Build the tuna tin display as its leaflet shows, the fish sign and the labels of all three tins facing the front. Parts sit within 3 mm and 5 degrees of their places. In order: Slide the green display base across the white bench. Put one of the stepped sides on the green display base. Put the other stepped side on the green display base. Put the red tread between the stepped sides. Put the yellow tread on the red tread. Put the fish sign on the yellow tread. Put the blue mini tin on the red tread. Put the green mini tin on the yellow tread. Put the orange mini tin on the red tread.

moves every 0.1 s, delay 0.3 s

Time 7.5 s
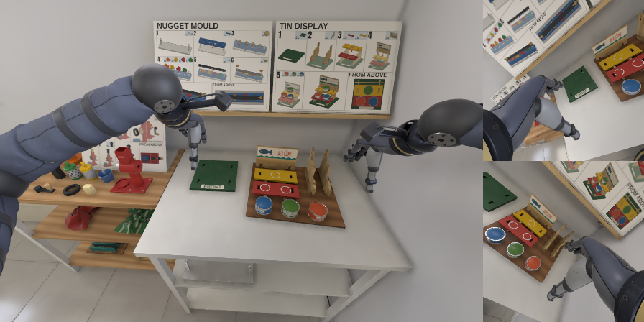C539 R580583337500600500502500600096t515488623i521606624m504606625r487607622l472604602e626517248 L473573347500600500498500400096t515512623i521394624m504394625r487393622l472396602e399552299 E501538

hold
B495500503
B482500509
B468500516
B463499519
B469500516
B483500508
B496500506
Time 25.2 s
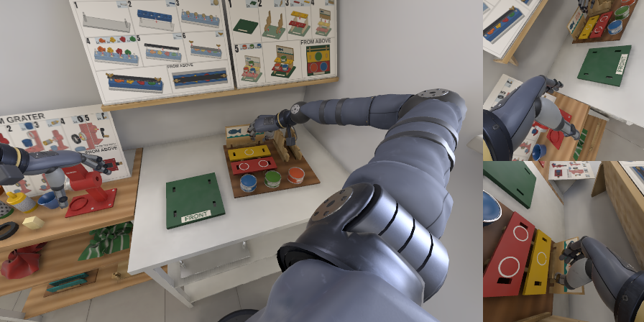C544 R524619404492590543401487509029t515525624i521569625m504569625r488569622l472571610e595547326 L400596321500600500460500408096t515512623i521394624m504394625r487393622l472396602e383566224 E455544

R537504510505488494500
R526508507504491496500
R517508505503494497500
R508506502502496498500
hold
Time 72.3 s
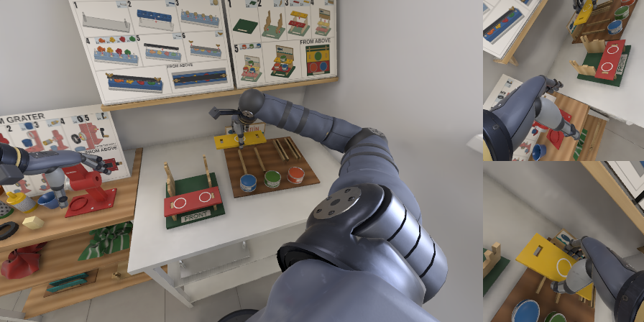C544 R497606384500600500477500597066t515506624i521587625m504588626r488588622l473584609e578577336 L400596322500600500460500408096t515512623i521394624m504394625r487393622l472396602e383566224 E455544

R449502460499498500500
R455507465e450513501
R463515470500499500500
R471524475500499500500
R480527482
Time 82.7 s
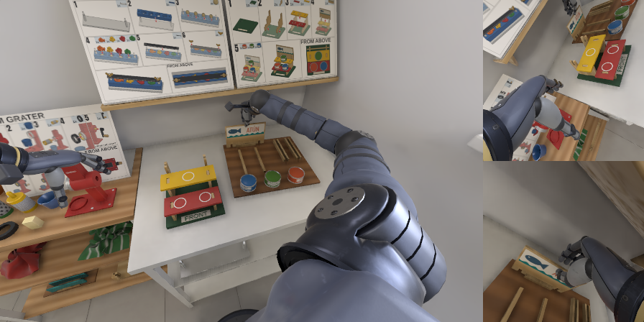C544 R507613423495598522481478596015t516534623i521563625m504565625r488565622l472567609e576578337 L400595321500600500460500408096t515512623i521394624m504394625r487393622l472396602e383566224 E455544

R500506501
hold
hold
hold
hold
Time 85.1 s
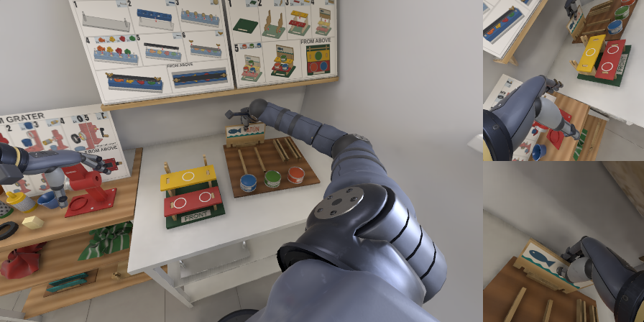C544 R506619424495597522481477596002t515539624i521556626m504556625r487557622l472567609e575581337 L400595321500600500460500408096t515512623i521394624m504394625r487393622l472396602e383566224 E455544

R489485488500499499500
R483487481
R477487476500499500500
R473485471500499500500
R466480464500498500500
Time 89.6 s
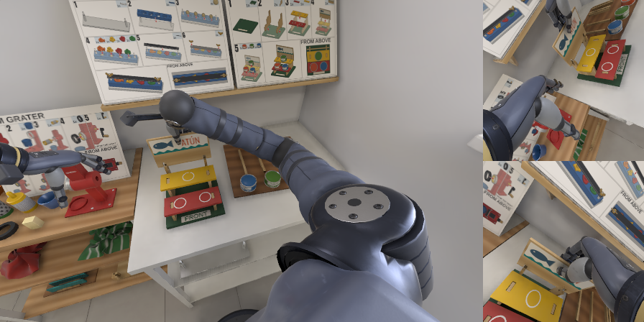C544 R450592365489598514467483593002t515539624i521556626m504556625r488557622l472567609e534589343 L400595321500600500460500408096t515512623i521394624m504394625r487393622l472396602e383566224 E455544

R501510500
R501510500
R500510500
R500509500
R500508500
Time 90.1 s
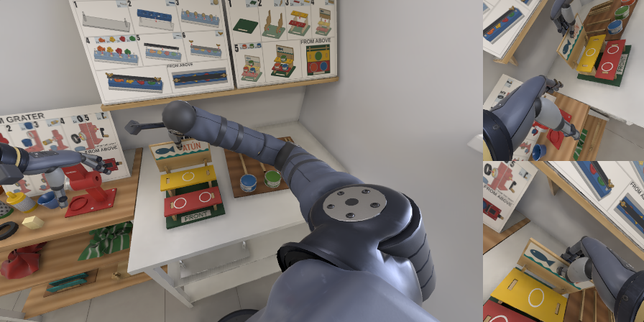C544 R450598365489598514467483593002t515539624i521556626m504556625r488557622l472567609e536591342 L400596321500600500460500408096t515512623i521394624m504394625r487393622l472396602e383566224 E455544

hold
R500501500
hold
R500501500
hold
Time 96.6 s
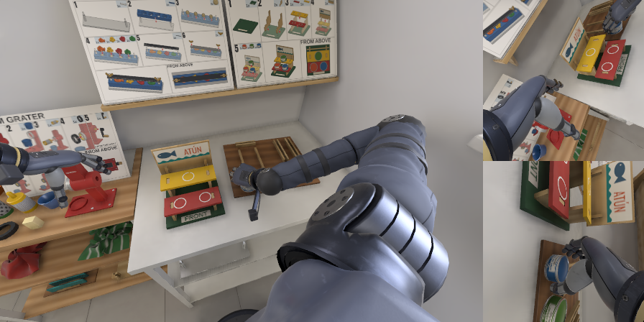C544 R508638358524582552409500542074t515502624i521591626m504591625r487592622l473592608e591563330 L400596321500600500460500408096t515512623i521394624m504394625r487393622l472396602e383566224 E455544

hold
hold
R500500500
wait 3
Rt500506500i500493500m500495500r500496500l499495501
Ri500491500
Rt500506500i500497500m500495500r500496500l500495500
Rt500505500m500495500r500496500l500500499
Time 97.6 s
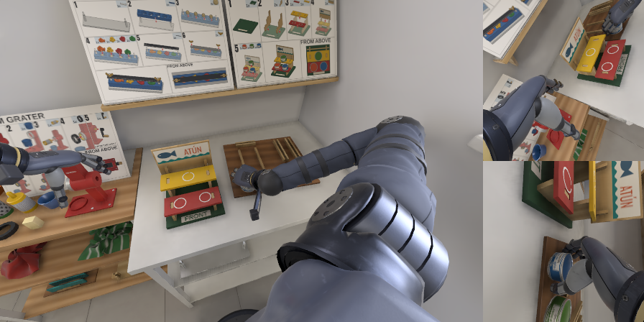C544 R508641360524582552409500542074t515502624i521591626m504591625r487592622l473592608e591564330 L400596321500600500460500408096t515512623i521394624m504394625r487393622l472396602e383566224 E455544

Rt501507500i500498500m500498500r500493500l499499498
Rt501517499i500491499m500497499
Rt502525497i500486499m500494499
Rt501525497m500493499
R500496500i500485499m500491499r500497500l500498500
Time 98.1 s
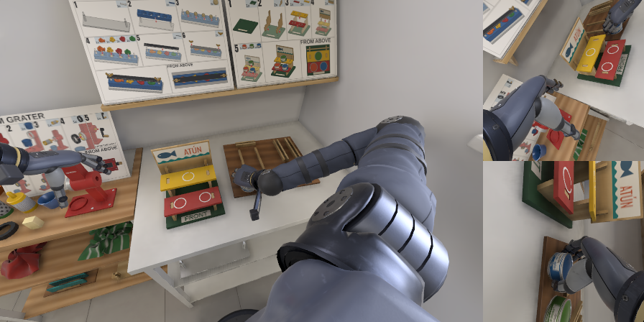C544 R508641360524582552409500542061t515510624i521585626m504585625r487583622l473582611e591564330 L400596321500600500460500408096t515512623i521394624m504394625r487393622l472396602e383566224 E455544

R500490500t501520497i499486499
R500482500t501517498i499488499m500492499
R500476499t501515498i499490499m500493499r500498499
R499472499t500513499i500491500m500494500
R497472498500499500500t500512499i500492500m500495500
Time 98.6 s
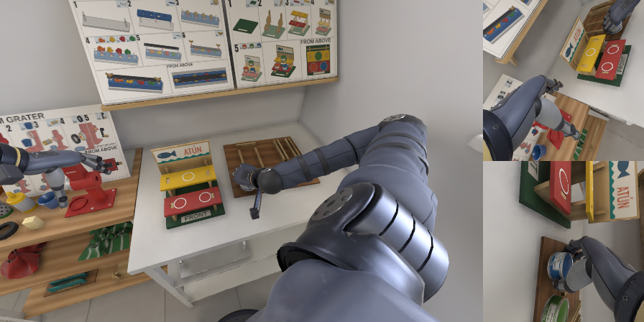C544 R508639359524582552409500542058t515512625i521585625m504584625r487580622l472581609e591563330 L400596321500600500460500408096t515512623i521394624m504394625r487393622l472396602e383566224 E455544

R494470496500497500500t499511499i500493500
R491466494500495500500m500496499
R487465492500492500500t499511499r500500501
R482470488500488500500
R476480484500483500500
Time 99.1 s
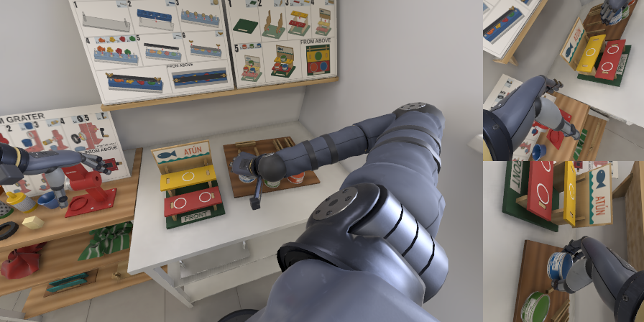C544 R507624358522582553408500539059t515511624i521585626m504584626r487579621l472580609e593555329 L400596321500600500460500408096t515512623i521394624m504394625r487393622l472396602e383566224 E455544

R470491480500477500500r500498499
R465498477500472501500
R462500476500470501500
R463502477500471500500
R466506479500474500500
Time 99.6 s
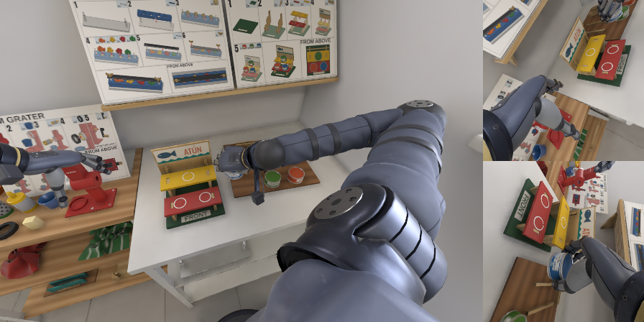C544 R494613351505582557400500509059t515510624i521584626m504584625r487579622l472580609e593554329 L400596322500600500460500408096t515512623i521394624m504394625r487393622l472396602e383566224 E455544

R471514482499478500500
R477525485499484500500
R483528489500489501500
R490522493500494501500
R496512497500497500500
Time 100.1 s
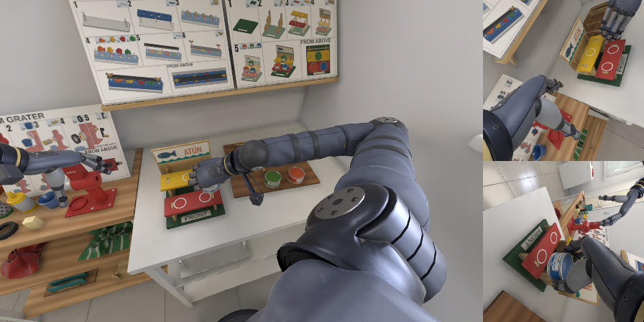C544 R475617340479582553407500463059t515510624i521584626m504584625r487579621l472580609e586567334 L400596321500600500460500408096t515512623i521394624m504394625r487393622l472396602e383566224 E455544

hold
R500500499
hold
hold
hold
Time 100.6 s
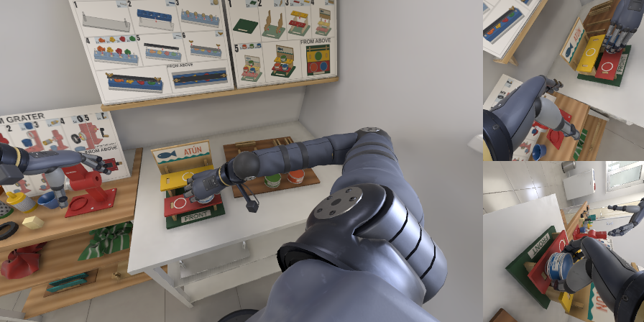C544 R471625337475582551410500455059t515510624i521584626m504584625r487579621l472580609e582574335 L400596321500600500460500408096t515512623i521394624m504394625r487393622l472396602e383566224 E455544

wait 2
R499503502499500500500
R498506504498500500500
R498508505498500500500
R499509504498501500500
R499508502
R499506500
hold
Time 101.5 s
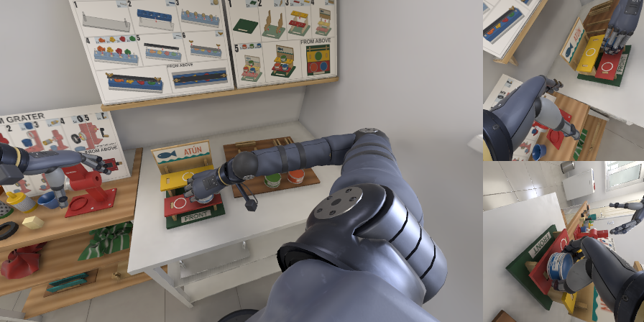C544 R470628339475583549410499456059t515510624i521584626m504584625r487579621l472580609e581575335 L400596321500600500460500408096t515512623i521394624m504394625r487393622l472396602e383566224 E455544

hold
hold
Rt502513499r500499500
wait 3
Rt501506500i500497500m500498500r500499500
Rt500499500i500499500m500499500r500499500
Rt500498500i500502500m500502500r500502500l500502500
Rt500498500i500503500m500503500r500503500l500503500
Rt500497500i500504500m500504500r500505500l500505500
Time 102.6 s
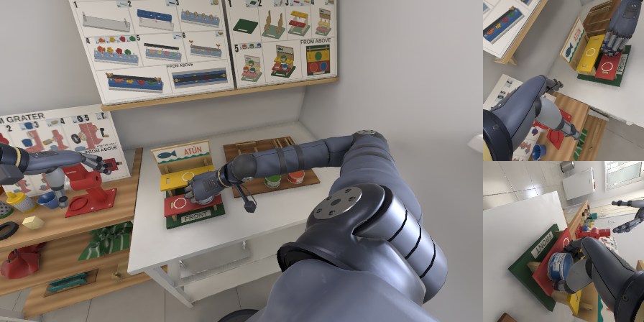C544 R470630339475584549410499456061t513509624i521585626m504584625r487579621l472580609e581576335 L400596321500600500460500408096t515512623i521394624m504394625r487393622l472396602e383566224 E455544

Rt501495500i500504500m500504500r500509500l500509500
Rt501496500r500508500l501507500
hold
Rl500502499
hold
Rt501500500
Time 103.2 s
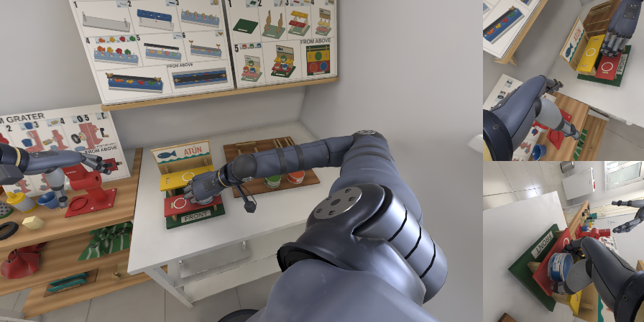C544 R470630339475584549410499456071t514504624i521590626m504589625r487589622l472590609e581576335 L400596321500600500460500408096t515512623i521394624m504394625r487393622l472396602e383566224 E455544

hold
Rl500499501
hold
R501497498l500499500
R503492496l500501500
R504486492
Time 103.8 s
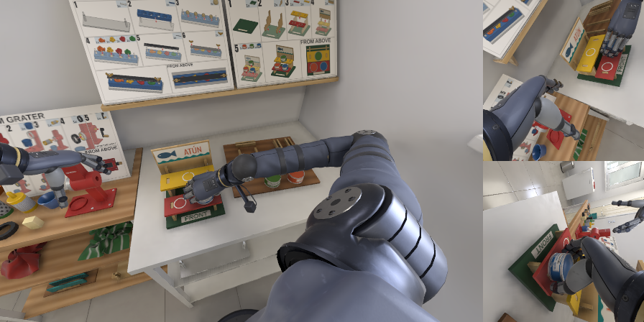C544 R470630339475584549410499456071t515503624i521590626m504589625r487590621l472592608e581576335 L400596321500600500460500408096t515512623i521394624m504394625r487393622l472396602e383566224 E455544

R506480488l501500500
R509478489500499499500l501500500
R512480495
R517485503499498500500
R523490509499497499500
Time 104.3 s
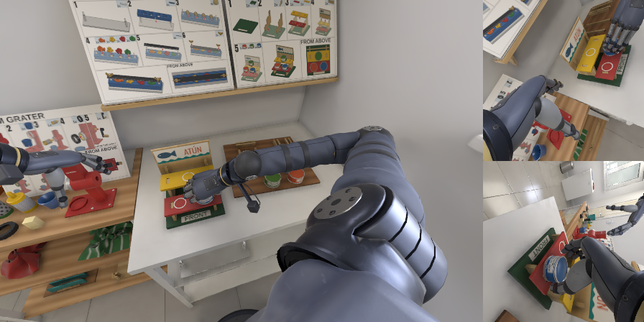C544 R472623335475584549410499456071t515503624i521590626m504589625r487590621l473592608e583573334 L400596321500600500460500408096t515512623i521394624m504394625r487393622l472396602e383566224 E455544

R530497513498495499500
R536504516498494498500
R539508518498494498500
R538509517498495498500e517469481
R537509518498495498500e514483482
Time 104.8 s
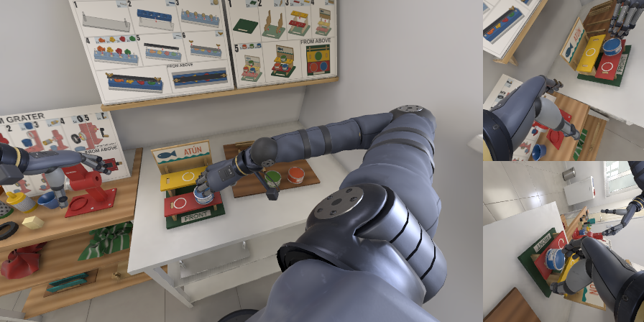C544 R484618338473585545413499451071t515503624i521590626m504589625r487590621l473592608e592557330 L400596321500600500460500408096t515512623i521394624m504394625r487393622l472396602e383566224 E455544

R539510519498494498500e516493481
R548512522498493498500e517498479
R554513524497492498500e516500480
R554513523497491498500
R549512521497492498500
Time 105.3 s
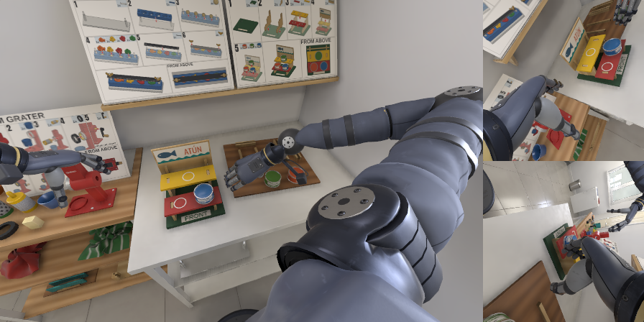C544 R505623348472588540418500442071t515503624i521590626m504589625r487590621l473592608e601543320 L400595321500600500460500408096t515512623i521394624m504394625r487393622l472396602e383566224 E455544

R542510519498493498500
R534508516499495498500
R525506511499496498500
R517503507
R508501503
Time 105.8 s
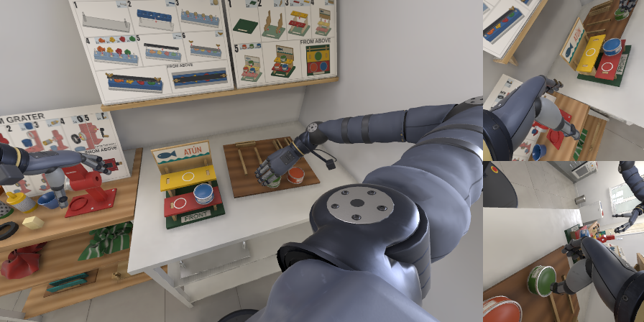C544 R531629359470590532427499432071t515503624i521590626m504589625r487590621l473592608e606544313 L400596321500600500460500408096t515512623i521394624m504394625r487393622l472396602e383566224 E455544

hold
R500500500
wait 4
R498506501t500499500i500501500m500502500r500502500l500501500
R496512503
R494517506
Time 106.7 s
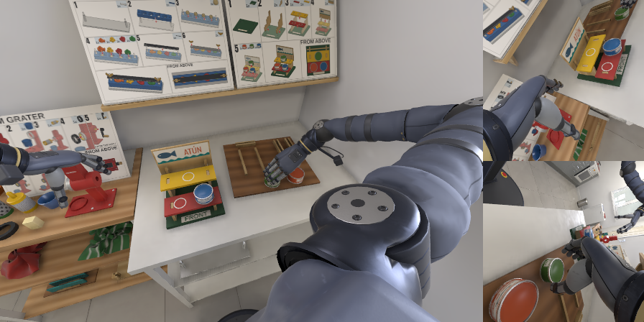C544 R537631361470591530429500430071t515503624i521590626m504589625r487590621l473592608e606545313 L400596321500600500460500408096t515512623i521394624m504394625r487393622l472396602e383566224 E455544

R494519507i500501500
R494518506
R495514504
R498507502
hold
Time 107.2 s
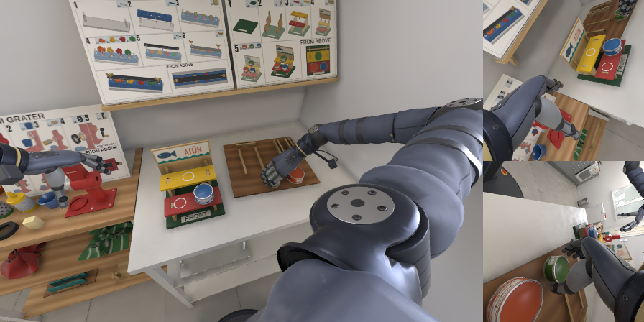C544 R535637363470591530429500430073t515503624i521591626m504591625r487592621l473592608e603548317 L400596321500600500460500408096t515512623i521394624m504394625r487393622l472396602e383566224 E455544

hold
hold
R500500500
hold
hold
